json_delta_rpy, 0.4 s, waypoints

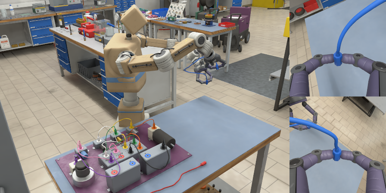R 574 -226 352, 44 58 -69, 90 -32 31, 9, tips 0 -15 130, 0 11 131. L 546 -72 185, 36 -69 -63, -93 -34 -16, 8, tips 0 13 128, 0 -12 130. Base. Camera 266 -1730 906, -8 89 -44, 100 7 -4

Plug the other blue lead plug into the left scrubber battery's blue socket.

{"right": {"position": {"x": 15.6, "y": 34.6, "z": -48.7}, "rotation": {"roll": 0.8, "pitch": 4.9, "yaw": 0.5}, "grip": 0.00, "thumb": {"thumb_x": 0.0, "thumb_y": 11.3, "thumb_z": -6.2}, "index": {"index_x": 0.0, "index_y": -19.8, "index_z": -14.9}}, "left": {"position": {"x": 21.7, "y": 6.2, "z": 69.4}, "rotation": {"roll": 0.2, "pitch": -4.1, "yaw": 2.3}, "grip": 0.00, "thumb": {"thumb_x": 0.0, "thumb_y": -21.6, "thumb_z": -16.3}, "index": {"index_x": 0.0, "index_y": 34.1, "index_z": -30.6}}, "base": {"forward": 0.5, "left": 0.2, "turn_left": -0.1}}
